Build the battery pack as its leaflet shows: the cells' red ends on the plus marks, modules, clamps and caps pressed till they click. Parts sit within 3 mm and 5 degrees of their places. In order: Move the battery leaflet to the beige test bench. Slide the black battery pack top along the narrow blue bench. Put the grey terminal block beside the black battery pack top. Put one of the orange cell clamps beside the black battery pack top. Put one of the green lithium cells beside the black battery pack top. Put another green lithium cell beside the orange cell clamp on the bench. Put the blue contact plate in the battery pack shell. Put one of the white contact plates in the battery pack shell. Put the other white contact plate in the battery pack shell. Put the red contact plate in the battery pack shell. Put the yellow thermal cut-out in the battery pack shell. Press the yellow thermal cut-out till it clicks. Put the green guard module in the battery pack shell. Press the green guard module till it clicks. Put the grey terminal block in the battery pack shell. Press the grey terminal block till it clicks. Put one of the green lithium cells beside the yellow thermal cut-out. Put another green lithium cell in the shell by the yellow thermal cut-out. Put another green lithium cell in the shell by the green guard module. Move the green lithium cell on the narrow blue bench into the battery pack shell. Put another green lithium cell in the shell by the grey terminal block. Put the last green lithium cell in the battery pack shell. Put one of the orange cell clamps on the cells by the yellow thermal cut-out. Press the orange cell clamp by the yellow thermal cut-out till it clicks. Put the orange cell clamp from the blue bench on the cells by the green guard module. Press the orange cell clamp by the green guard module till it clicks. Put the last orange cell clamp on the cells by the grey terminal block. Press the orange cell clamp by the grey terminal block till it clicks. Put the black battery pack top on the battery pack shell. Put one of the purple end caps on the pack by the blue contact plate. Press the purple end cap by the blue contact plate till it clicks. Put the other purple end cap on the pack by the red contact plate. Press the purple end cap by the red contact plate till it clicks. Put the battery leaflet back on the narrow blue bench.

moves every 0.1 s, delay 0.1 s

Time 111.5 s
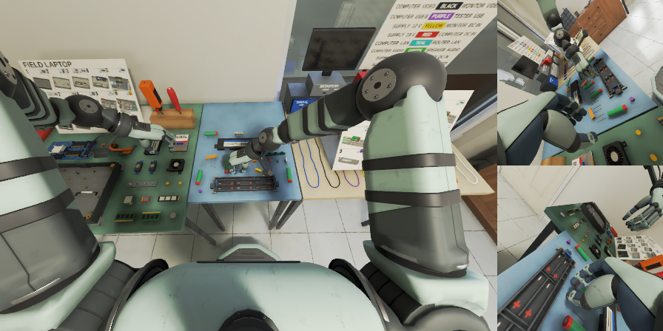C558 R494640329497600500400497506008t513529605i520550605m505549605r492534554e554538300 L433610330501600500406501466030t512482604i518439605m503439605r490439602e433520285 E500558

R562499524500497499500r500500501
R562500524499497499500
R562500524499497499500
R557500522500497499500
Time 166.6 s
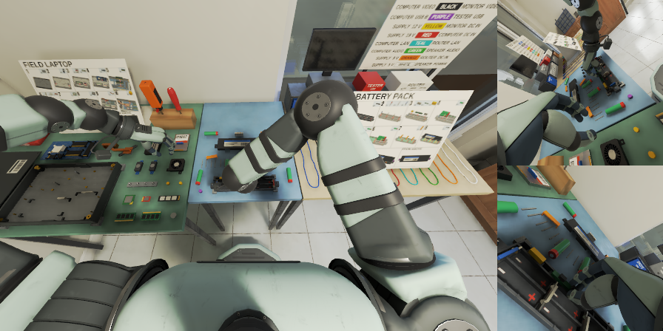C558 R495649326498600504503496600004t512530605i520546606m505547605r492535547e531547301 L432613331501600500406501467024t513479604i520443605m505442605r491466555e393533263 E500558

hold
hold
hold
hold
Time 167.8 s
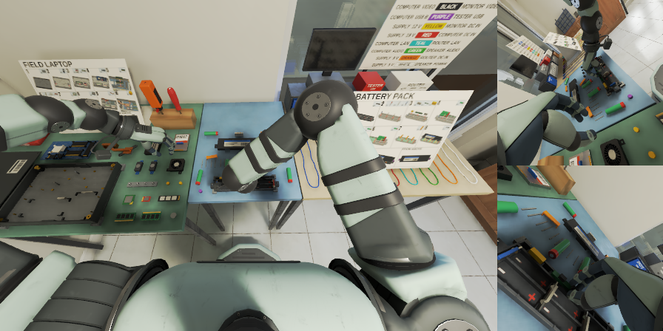C558 R495649326498600504503496600005t512530605i520546606m505548605r492536547e531547301 L432613331501600500406501467024t513479604i520443605m505442605r491466555e393533263 E500558

Rt500499500i500501500m500501500
Ri500501500m500501500
Rt500497500i500503500m500503500
Rt500496500i500504500m500504500
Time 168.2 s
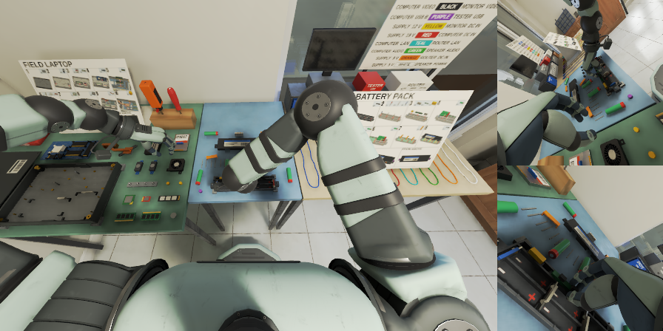C558 R495649326498600504503496600008t512528605i520548606m505549605r492535547e531547301 L432613331501600500406501467024t513479604i520443605m505442605r491466555e393533263 E500558

Rt500497500m500503500r500500501
Rt500499500i500503500r500499504
Rr500499504
Rr500499505
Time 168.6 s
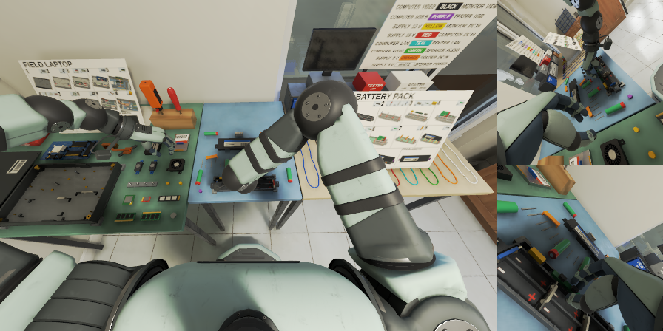C558 R495649326498600504503496600015t512525605i520552606m505552605r492535548e531547301 L432613331501600500406501467024t513479604i520443605m505442605r491466555e393533263 E500558

R501499499t501501500r500500505
R501495499r500500504
R501490499
R501489498498497500500
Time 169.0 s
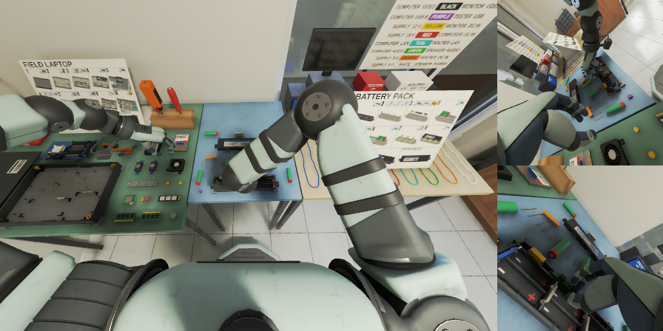C558 R495648326498600504503496600015t513526605i520553606m505553605r492534555e531547301 L432613331501600500406501467024t513479604i520443605m505442605r491466555e393533263 E500558

R501491497496494499500
R501494498497495499500
hold
hold
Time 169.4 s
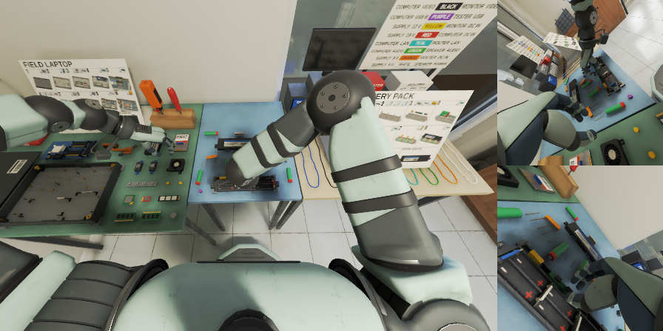C558 R495644326499600501497499600014t513526605i520553606m505553605r492534555e535543300 L432613331501600500406501467024t513479604i520443605m505442605r491466555e393533263 E500558

hold
hold
Rt500504500i500495500m500498501
Rt500506500i500493500m500496501
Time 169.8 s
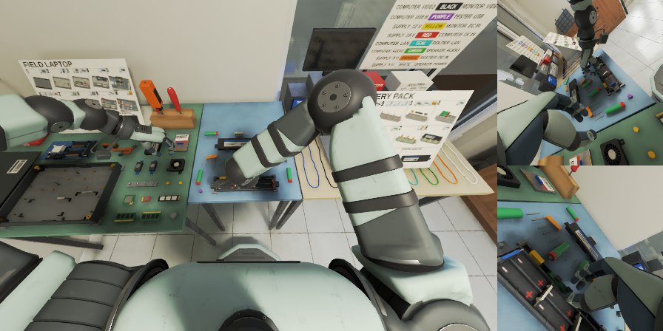C558 R495644326499600500497500600014t513526605i520553606m505553605r492534555e535543300 L432613331501600500406501467024t513479604i520443605m505442605r491466555e393533263 E500558

Ri500493499m500495500
Rt500506499i500492499m500494499
Rt500505500m500494500
Rt500505500m500495500
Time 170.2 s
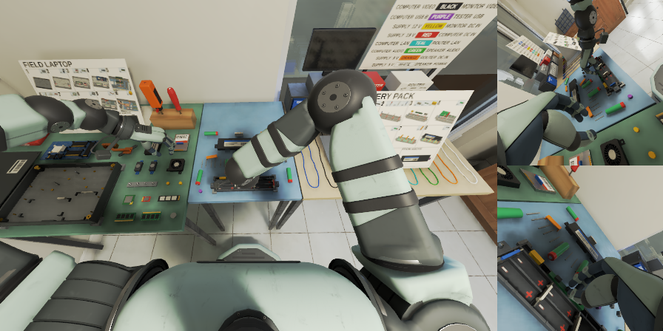C558 R495644326499600500497500600000t513533604i521544606m505546605r492534555e535543300 L432613331501600500406501467024t513479604i520443605m505442605r491466555e393533263 E500558

Rt500501500i499498500m500499500
Rt500506498i498496499m500497498r500500499
Rt500506498r500500497
Rm500497499
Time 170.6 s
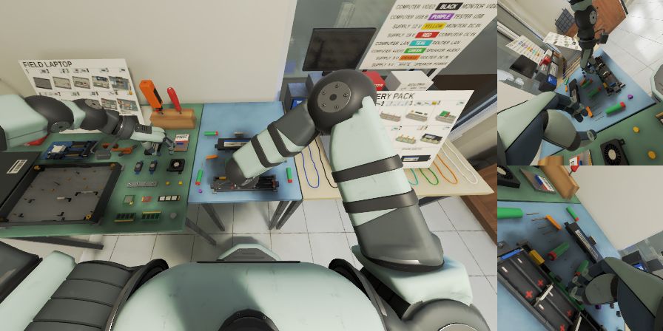C558 R495644326499600500497500600000t512536604i520542606m505543605r492534555e535543300 L432613331501600500406501467024t513479604i520443605m505442605r491466555e393533263 E500558

R501501499
R501503499r500500498
R501505499
R501506499r500501498
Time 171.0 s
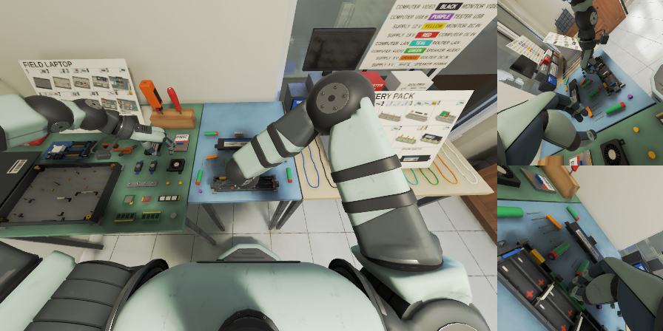C558 R495645326499600500497500600000t512536605i519542605m505542605r492534552e535544301 L432613331501600500406501467024t513479604i520443605m505442605r491466555e393533263 E500558

R501507499i500498499
R501508499
R500508499
Rr500500501
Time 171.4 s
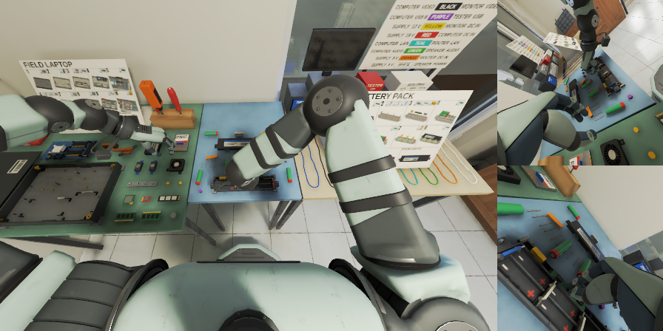C558 R495647326499600501497499600000t512535605i520540605m505541604r492535550e534545301 L432613331501600500406501467024t513479604i520443605m505442605r491466555e392533263 E500558

hold
hold
R501493497t501505498i500502500m500501501 L510503508500494500500t500497500i500503500m500503500
R502481497t501498500i501508502m500507502r500499502 L520508518500488500500m500502500
R506469500500498500500t501490500i501512501m500513501r500499504 L531513528500481501500t500499500i500502500m500501500
